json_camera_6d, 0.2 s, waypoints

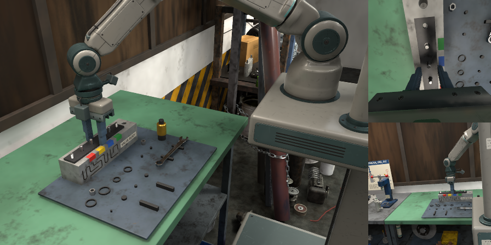R -242 43 908, 1 88 47, 89 21 -40, 35. Base. Camera 556, 0 -88 -47
{"arm": {"position": [-0.242, 0.043, 0.908], "rotation": [0.450, -0.426, 0.785, 0.893, 0.208, -0.399], "gripper": 0.035}, "base": [0.000, 0.000, 0.000]}

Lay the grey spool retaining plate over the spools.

{"arm": {"position": [-0.242, 0.043, 0.908], "rotation": [0.450, -0.425, 0.786, 0.893, 0.208, -0.399], "gripper": 0.050}, "base": [0.000, 0.000, 0.000]}
